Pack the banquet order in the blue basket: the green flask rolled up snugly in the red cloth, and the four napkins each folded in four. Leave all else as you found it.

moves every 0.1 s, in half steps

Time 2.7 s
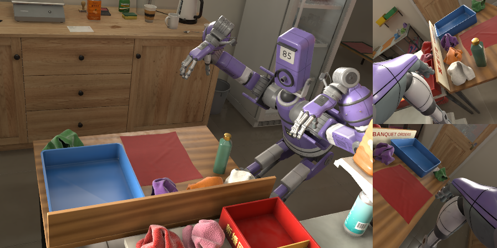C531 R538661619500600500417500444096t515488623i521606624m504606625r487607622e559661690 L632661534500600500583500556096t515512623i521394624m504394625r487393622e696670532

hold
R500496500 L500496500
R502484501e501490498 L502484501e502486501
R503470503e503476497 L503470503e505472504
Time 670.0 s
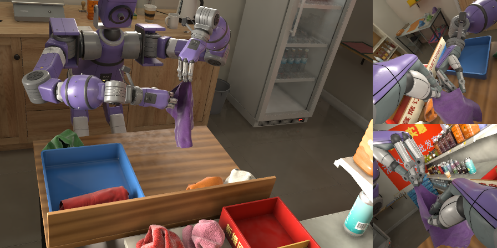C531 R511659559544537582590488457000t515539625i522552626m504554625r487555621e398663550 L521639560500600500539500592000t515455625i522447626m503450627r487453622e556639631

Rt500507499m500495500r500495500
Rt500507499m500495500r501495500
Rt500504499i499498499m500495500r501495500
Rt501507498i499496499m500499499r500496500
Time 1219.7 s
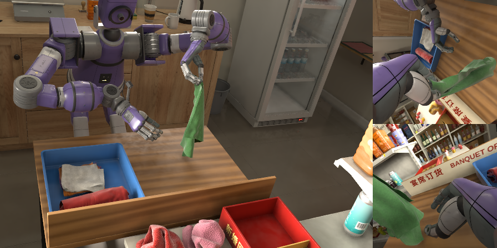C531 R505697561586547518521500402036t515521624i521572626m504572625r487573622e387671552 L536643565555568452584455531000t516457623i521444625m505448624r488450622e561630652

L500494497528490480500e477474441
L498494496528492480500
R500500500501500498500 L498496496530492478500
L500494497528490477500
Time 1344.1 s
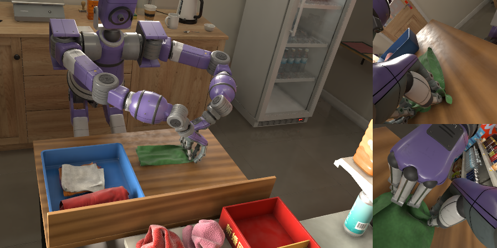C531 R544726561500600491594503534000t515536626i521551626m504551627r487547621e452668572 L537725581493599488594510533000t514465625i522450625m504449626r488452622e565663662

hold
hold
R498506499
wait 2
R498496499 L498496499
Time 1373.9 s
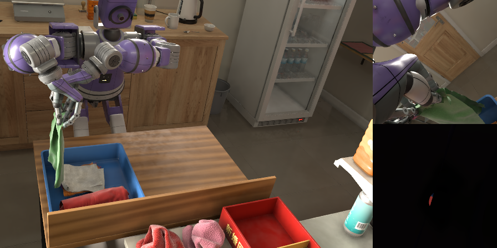C531 R433659496490595472591520537000t515536626i522551626m504551627r487547621e383637553 L426660516486594468589526536000t513464625i520451625m504450626r488453622e504634591

hold
R504506501 L504504501
R507512501503502500500 L509510502503502500500e507502501
R509516502 L510516504e508504499
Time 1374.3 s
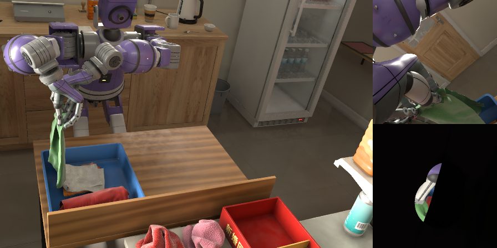C531 R434660496490596473591520537000t515536626i522551626m504551627r487547621e383638553 L426661516486594469590525536000t513464625i520451625m504450626r488453622e505634591

R510516504504500498500 L510516504506500500500e507504501
R512516505506500500500 L510516504506500500500e507506501
R513514503506500500500 L513512503506500500500
R514514502504500498500 L516514500504502498500
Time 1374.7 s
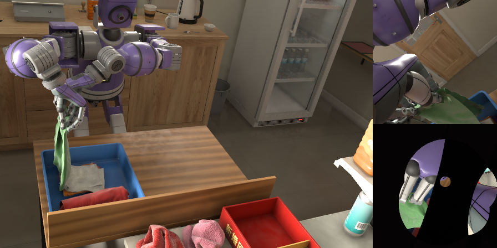C531 R436663497490597476591519537000t515536626i522551626m504551627r487547621e384639553 L429664517486595472590524537000t513464625i520451625m504450626r488453622e506635592

R517516499504500498500 L517516499505502497500
R518516497505502497500 L517516499505502497500
R520516499505502497500 L517516499504500498500
R517516499504500498500 L518518497504500498500
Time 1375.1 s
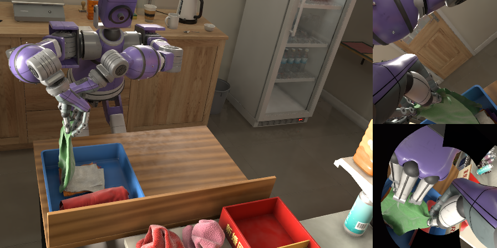C531 R440667497492598479592515537000t515536626i522551626m504551627r487547621e386641552 L432667517487596476591521537000t513464625i520451625m504450626r488453622e508637591

R520518499504500498500 L518520497504500498500
R520520499504500498500 L520520499504500498500
R520522499504500498500 L520520499505502497500
R518522500504500498500 L520522501505502497500
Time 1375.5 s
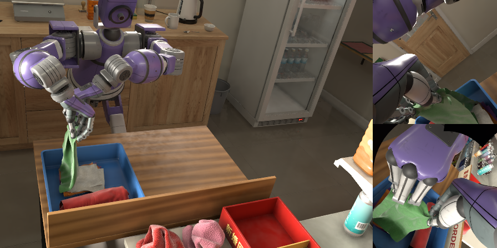C531 R444671497493598482592513538000t515536626i522551626m504551627r487547621e390643551 L436671517489597479591519537000t513464625i520451625m504450626r488453622e509640591

R517522502504502498500 L517522502504500498500
R517524504505502497500 L519524503504500498500
R519524506505500497500e503506500 L519524506505500497500
R519526506505500497500 L519526506505500497500
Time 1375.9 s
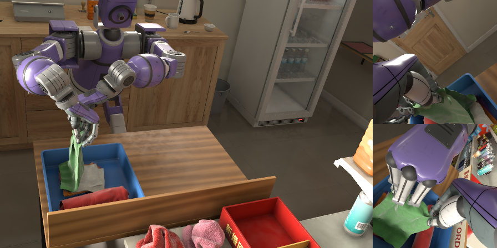C531 R448676498495599486592510537000t515536626i522551626m504551627r487547621e391645551 L440676518490598482591516537000t513464625i520451625m504450626r488453622e511642592

R519524506 L520526507505500497500
R520526507504500495500 L520526507504500495500e511504502
R520526507504500495500 L519526509504500495500e511502502
R520526507503500497500 L518524507504500495500e513504506
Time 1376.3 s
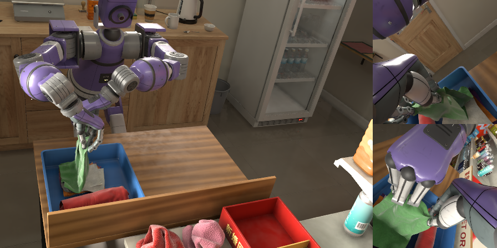C531 R452681499497599489593507537000t515536626i522551626m504551627r487547621e392648550 L444681519493599485592512538000t513464625i520451625m504450626r488453622e514643592

R519528509503500497500 L519526509e516506506
R519524509 L519526509503500497500
R518526510501500496500 L518528510501500496500
R518526510 L518528510502502494500
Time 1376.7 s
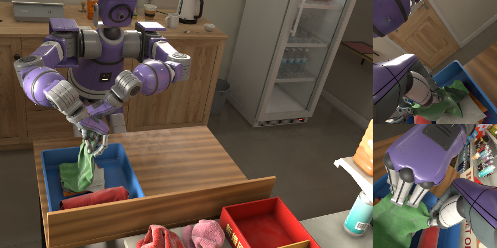C531 R456687501499599490593505537000t515536626i522551626m504551627r487547621e392650550 L448687521496599487592509538000t513464625i520451625m504450626r488453622e517645593

R515524507501500496500 L516522509
R515522507 L515522507503500497500
R515522507501500498500 L515522507501500496500
R515520507501500498500 L513522506501500496500
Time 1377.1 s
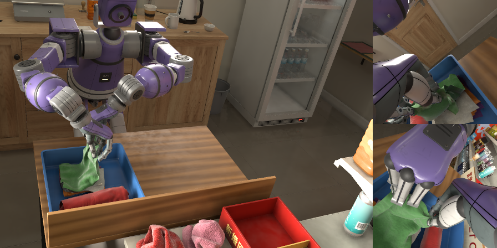C531 R459691503501600491593503537000t515536626i522551626m504551627r487547621e392654550 L452692523498599488593506537000t513464625i520451625m504450626r488453622e519647594

R513520506 L512520508503500497500
R510520506500500497500 L510520506503500497500
R510520506501500496500 L512518505501500496500
R509518505 L512518505501500496500
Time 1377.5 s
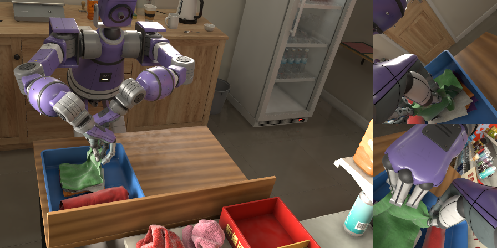C531 R462696504503600491593501537000t515536626i522551626m504551627r487547621e392656550 L454696524501599489593503537000t513464625i520451625m504450626r488453622e521648595

R509516505 L509516505
R506510502 L505510504501500498500
hold
hold
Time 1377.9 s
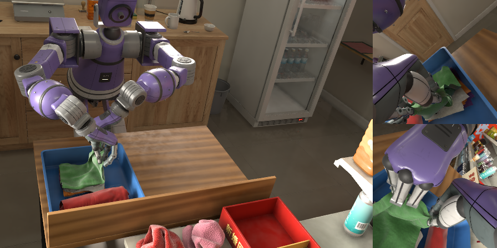C531 R463698505503600492593500538000t515536626i522551626m504551627r487547621e392658550 L455698525502599490593502537000t513464625i520451625m504450626r488453622e522649595

hold
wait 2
R499484502 L498484499
R497468500 L497468500499500502500
R494460500499500502500 L494460500
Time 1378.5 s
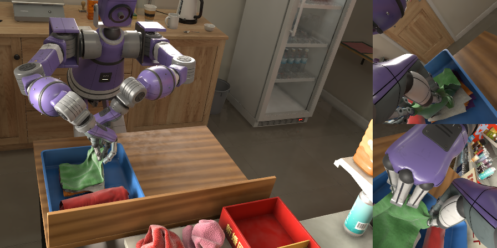C531 R463694505503600492593500537000t515536626i522551626m504551627r487547621e392656550 L455694525502599489593502537000t513464625i520451625m504450626r488453622e522647595

R494462500500500503500 L494462500499500502500
R493462499500500503500 L491464498500500503500
R491464498 L490464499500500503500
R489464498499500502500 L489464498
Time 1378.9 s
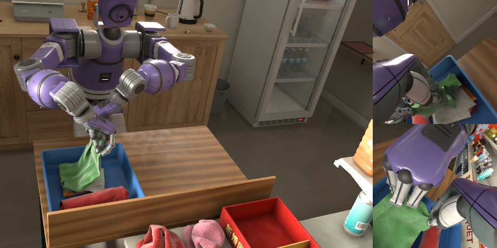C531 R461686505502600491593502537000t515536626i522551626m504551627r487547621e392652550 L453686525500599489593504537000t513464625i520451625m504450626r488453622e521645595

R486462498497500503500 L489462498497500503500
R486464498 L487464497e494478500
R485464495497500503500 L484464497496500505500
R483464496496500502500 L483464496495500503500
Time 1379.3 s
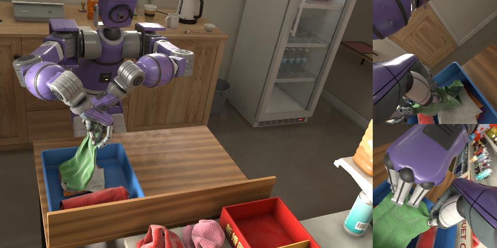C531 R458678504500599489593504537000t515536626i522551626m504551627r487547621e392649550 L450679524498599487593507537000t513464625i520451625m504450626r488453622e519641595

R478462494495500503500e489472504 L478462494493498505500
R474462493495500503500 L474462493493498505500
R472462492495498503500 L472464492493500505500
R472466492495498503500 L472466492493500505500
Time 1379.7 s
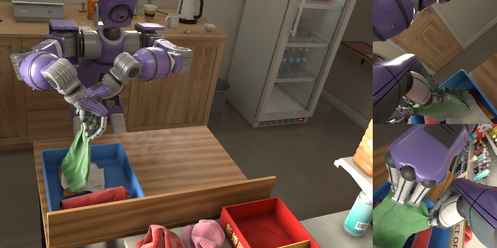C531 R452671502498599485592508538000t515536626i522551626m504551627r487547621e390644551 L445671522495598482592511537000t513464625i520451625m504450626r488453622e516638594

R471470491495500503500 L472468492493500505500
R471472491495500503500 L472472492493500505500
R472476492496500502500 L471476491493500505500
R472478492495500503500 L471478491495498503500
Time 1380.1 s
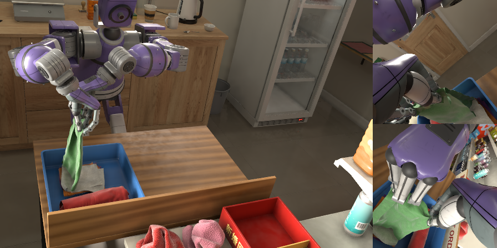C531 R447665500496598482592511537000t515536626i522551626m504551627r487547621e388641552 L439665520492597478592516537000t513464625i520451625m504450626r488453622e513636593

R471480491495500503500 L472480489495498503500
R469480489495500503500 L471480491493500505500e480486496
R469482489495500503500 L471482491493500505500
R471484491495498503500 L471484491493500505500
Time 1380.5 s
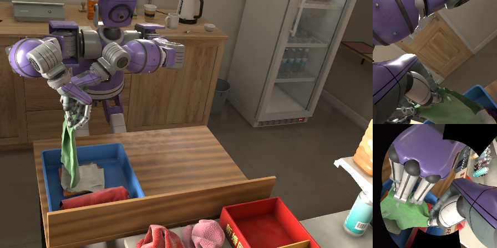C531 R440661498494597478592514537000t515536626i522551626m504551627r487547621e386638552 L433661518489596474591520537000t513464625i520451625m504450626r488453622e508634592

R474488491495498503500 L471488491493498505500
R474490491495500503500 L474492491
R475496492495500503500 L475496492496500505500
R475498492 L478498492496500505500
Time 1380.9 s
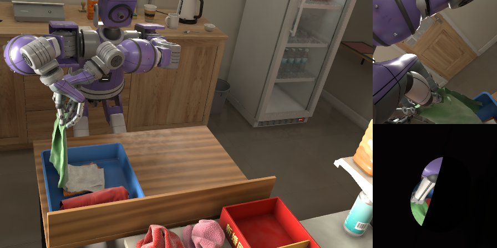C531 R435660496492596474591518537000t515536626i522551626m504551627r487547621e384637553 L427660516486595470590524536000t513464625i520451625m504450626r488453622e505634591

R478502492497500503500 L477502490
R479502490 L479502490496500502500
R479504490497500503500 L478504492
R482504493 L484506494497500503500
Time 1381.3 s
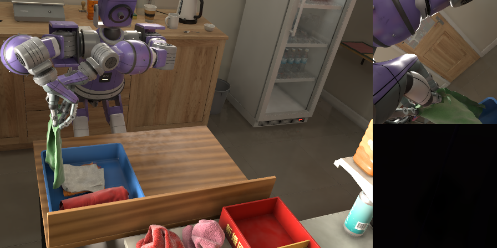C531 R430660494490596473591520537000t515536626i522551626m504551627r487547621e382637553 L423660514485594468590526536000t513464625i520451625m504450626r488453622e501635590

R487506497497500503500 L488508495
R494508498 L494508498
R498510499 L496508499499500502500
R500512500 L500510500
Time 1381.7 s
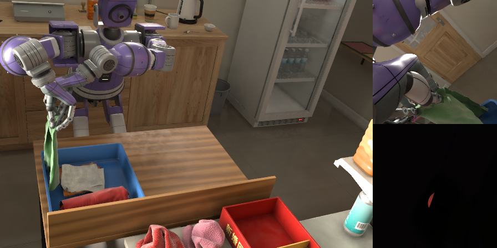C531 R429662494489595472591521537000t515536626i522551626m504551627r487547621e381638553 L421662514484593468589528536000t513464625i520451625m504450626r488453622e500636590

R500512500502500501500 L500512500502500501500
R501514498 L500516500
R503516500e497504500 L500516500
R502512501e494502500 L503510500
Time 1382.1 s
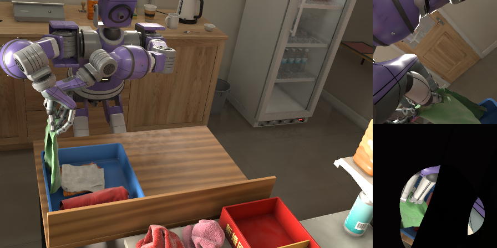C531 R429665494489596473591521537000t515536626i522551626m504551627r487547621e381639553 L421665514484594469589528536000t513464625i520451625m504450626r488453622e500638590

R499504502501500498500e497498500 Le503498500
R500500500
L500498500
hold
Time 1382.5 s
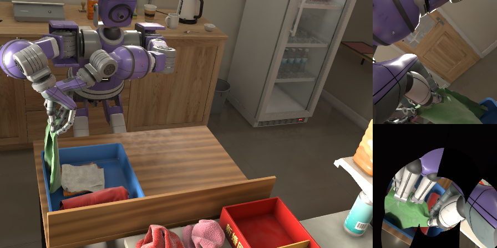C531 R429665494489596473591520537000t515536626i522551626m504551627r487547621e380639553 L422665514484593468589528536000t513464625i520451625m504450626r488453622e501638590

hold
hold
hold
hold
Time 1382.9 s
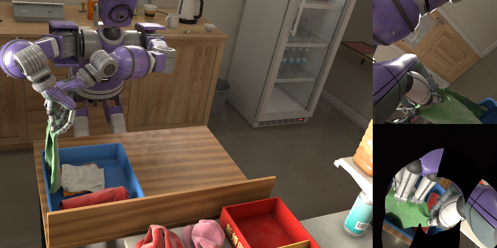C531 R429665494489596473591520537000t515536626i522551626m504551627r487547621e380639553 L422665514484593468589528536000t513464625i520451625m504450626r488453622e501638590

R507500504502500501500 L509500502503500500500
R516502506504500501500 L516502506506500500500
R520504507506500500500 L520504507506502500500
R523504507507502498500 L522504508506502500500
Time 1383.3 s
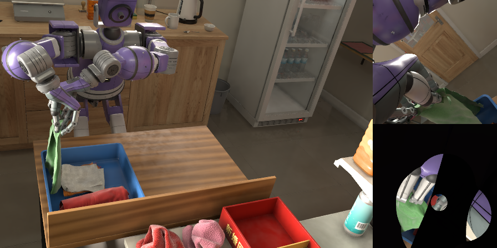C531 R433666495489596476591519537000t515536626i522551626m504551627r487547621e382639553 L425666515484594472589526536000t513464625i520451625m504450626r488453622e503638590

R520504507 L522504508506502500500
R522506508504500498500 L523504507505500497500
R523506507504500498500 L524506505505500497500
R524506505505502497500 L523506507505502497500
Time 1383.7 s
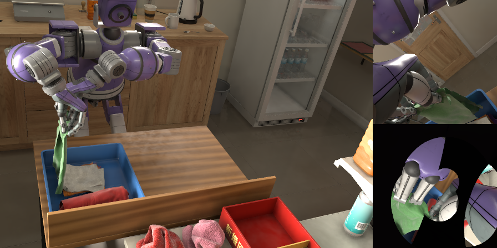C531 R437667497490597479591517537000t515536626i522551626m504551627r487547621e385640552 L430667517485596475590524537000t513464625i520451625m504450626r488453622e506639591

R524508505505502497500 L524508505505502497500
R526510507505500497500 L526508504505500497500
R527510505505500497500 L524510505505500497500
R526510504505500497500 L526512507505500497500e515494505
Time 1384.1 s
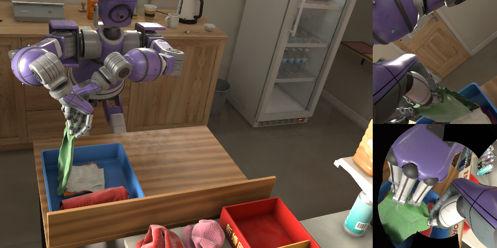C531 R443669498493598483592513537000t515536626i522551626m504551627r487547621e388641552 L435669518487597479591520537000t513464625i520451625m504450626r488453622e509640591

R526512504505500497500 L526514504507502495500
R526514504504500495500 L526514504505500494500
R524520505504500495500 L524520505505500494500
R524522505505500497500 L524522505505500497500
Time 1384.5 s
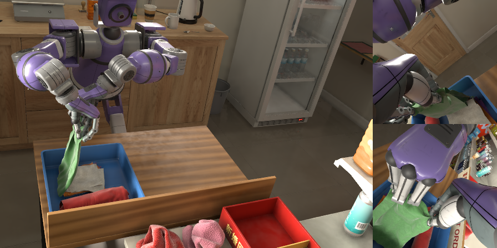C531 R448672499495599487592509538000t515536626i522551626m504551627r487547621e391643551 L440672519491598483592515537000t513464625i520451625m504450626r488453622e511639592

R524522505505500497500 L524524505505502497500
R523524504 L523522504504500495500
R520524504503500497500 L522524506504500495500
R520524507503500497500 L520524507504500495500
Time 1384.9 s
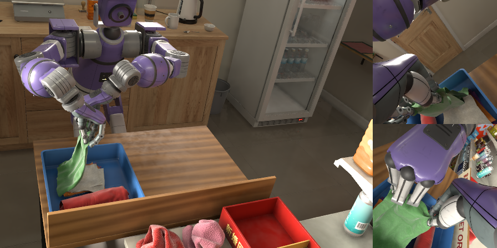C531 R453677500497599489592507538000t515536626i522551626m504551627r487547621e393646551 L445677520493599486592512537000t513464625i520451625m504450626r488453622e514642593

R520526507501500496500 L520526507502500494500
R520526507501500496500 L519526506502500494500
R516528506e494510500 L516526506
R516526506503500497500 L516526506501500496500
